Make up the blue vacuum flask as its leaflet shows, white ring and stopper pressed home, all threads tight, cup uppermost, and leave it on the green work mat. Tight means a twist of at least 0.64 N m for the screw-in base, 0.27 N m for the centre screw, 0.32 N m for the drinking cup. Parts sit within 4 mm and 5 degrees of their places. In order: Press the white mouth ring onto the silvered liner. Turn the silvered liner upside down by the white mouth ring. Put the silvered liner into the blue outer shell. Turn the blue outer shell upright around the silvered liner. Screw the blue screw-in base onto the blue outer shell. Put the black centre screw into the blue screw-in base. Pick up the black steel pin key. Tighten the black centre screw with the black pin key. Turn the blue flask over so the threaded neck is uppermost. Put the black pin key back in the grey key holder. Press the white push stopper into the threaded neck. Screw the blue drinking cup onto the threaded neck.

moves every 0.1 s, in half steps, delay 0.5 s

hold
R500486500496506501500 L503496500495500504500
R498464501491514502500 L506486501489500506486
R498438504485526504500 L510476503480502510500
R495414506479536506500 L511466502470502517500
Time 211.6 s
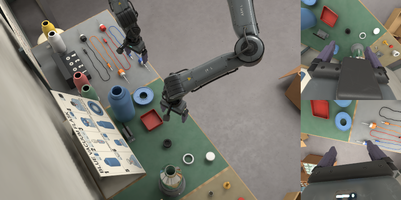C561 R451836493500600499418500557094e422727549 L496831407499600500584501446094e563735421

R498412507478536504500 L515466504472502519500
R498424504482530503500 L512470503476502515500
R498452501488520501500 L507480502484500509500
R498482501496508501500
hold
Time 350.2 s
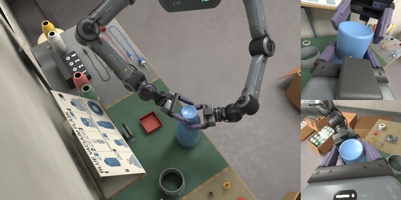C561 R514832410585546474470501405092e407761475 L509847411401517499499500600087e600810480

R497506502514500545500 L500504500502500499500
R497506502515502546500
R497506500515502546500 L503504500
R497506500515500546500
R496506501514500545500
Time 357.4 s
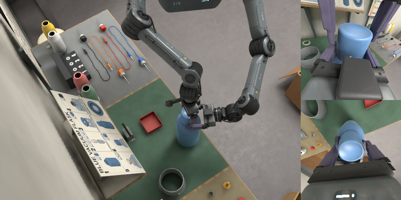C561 R512837411500600500458500591087e464737461 L509847411401517500499500600086e600810480

hold
hold
hold
R500500500500522500500
R501500502500558500500
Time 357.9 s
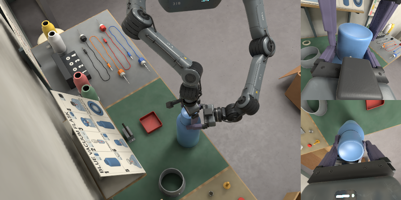C561 R512837411500600500458500591082e464737461 L509847411401517500499500600086e600810480

R500500500500582500500
R500500500500590500500
R500500500500592500500
R500500500500590500500
R500500500500590500500
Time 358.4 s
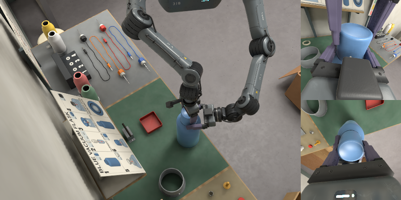C561 R512837411500600500470500595072e463738460 L509847411401517500500500600086e600810480

R500500500500592500500e496508498
R500500500500592500500e497502500
R500500500500590500500e498498501
R500500500500578500500e498498501
R500500500500556500500
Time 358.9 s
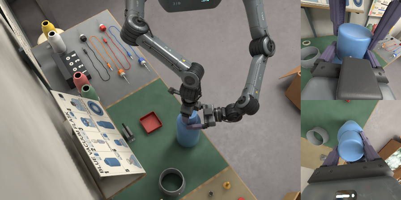C561 R512837411500600500560500580072e460746458 L509847411401517500500500600086e600810480

R500500500500534500500
R500500500500516500500
hold
hold
L500500500500500500500
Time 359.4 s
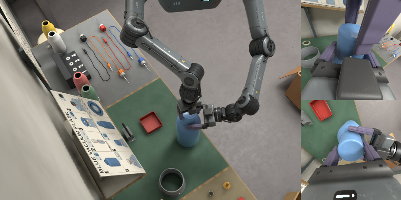C561 R512837411500600500598500522072e460746458 L509847411401517500500500600086e599810480

hold
hold
hold
R500500500500502500521 L501502502500498500510
hold
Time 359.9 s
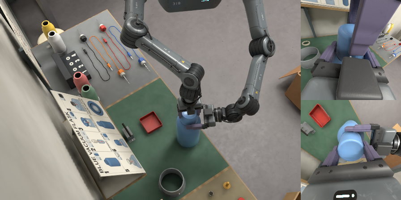C561 R512837411500600500599500512072e460747458 L508846411401517501501500600084e599809479

hold
hold
L500500500500500500500
hold
hold
R500490500
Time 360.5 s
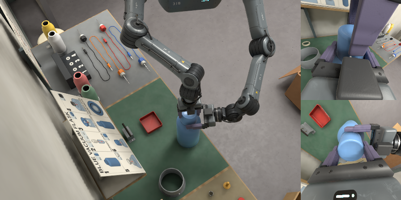C561 R512837411500600500599500512078e459747458 L509846411401516500500500600086e600810480

R498476501 L502498499499498498500
R500470500 L514494499
R501474502e501478504 L534490499
R503478500e502474506 L550486500
R500482500e502478506 L556486501
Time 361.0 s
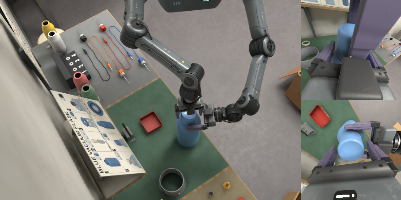C561 R512837411500600500599500511093e459747458 L509847411401517500500500600094e600810480

R500484500e501486504 L557486502
R500484500e501486504 L558486501
R510470500491494494500 L561490494495494494500
R524452502476484488500 L562496489489484486500
R533448507466478481500e428480511 L553500487484480482500
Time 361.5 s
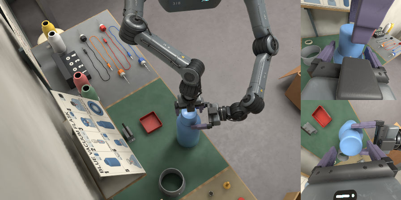C561 R512829411500600500599500511093e459741459 L519844411402517499499500600094e607810482

R542450509462476476500 L541502481480478480500
R543446507464476472500 L538504474480478477500
R543442507466476468500 L545504471483478475500
R538448507471478472500 L547502472489482476500
R529458508480482477500 L539504475495486476500
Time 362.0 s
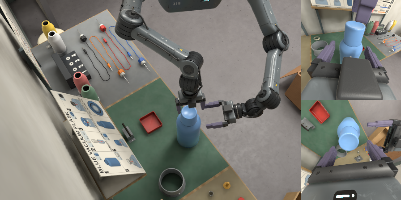C561 R517820412509598484597494522093e450735462 L535842409404526488490508599094e620811489

R516474505489488486500 L527502482496490485500
R506490501
hold
hold
hold
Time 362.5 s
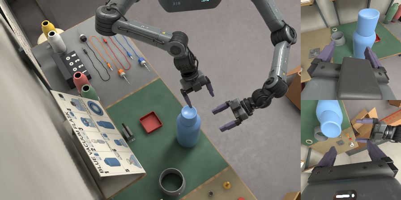C561 R527806414537585463588482544093e432735466 L546843402415542468477524594094e629810495

hold
R500502500 L500500500
hold
R500502500
hold
hold
